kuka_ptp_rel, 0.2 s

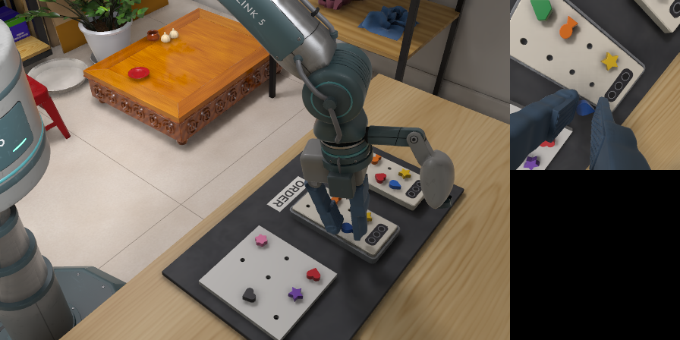R joints -10 64 67 -1 36 93, 764 133 62, 21 3 -98, 97 13 21, 20. Torso joints 321. Camera 885 -396 660, -35 64 -68, 88 48 0

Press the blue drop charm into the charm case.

PTP_REL {A1 -1.56, A2 1.11, A3 -2.13, A4 -3.73, A5 1.47, A6 15.17}
GRIP(14.1)
